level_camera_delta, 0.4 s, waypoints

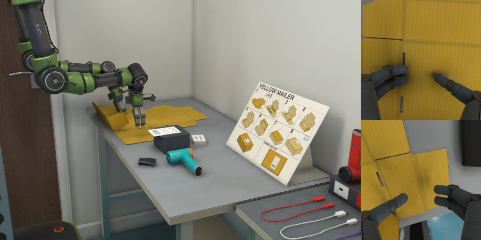R -178 582 1694, 8 99 -13, 28 -15 -95, 46, tips 0 -32 130, 12 31 130, -12 31 130. L -281 623 1972, 23 96 14, 38 4 -92, 46, tips 0 33 130, 12 -31 131, -12 -31 130. Base. Camera 1429, 0 31 95, 100 0 0

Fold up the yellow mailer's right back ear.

R579508554522488512501t500500500i500500500m500500500 L497512499502500502509t500510504i500501500m500500500
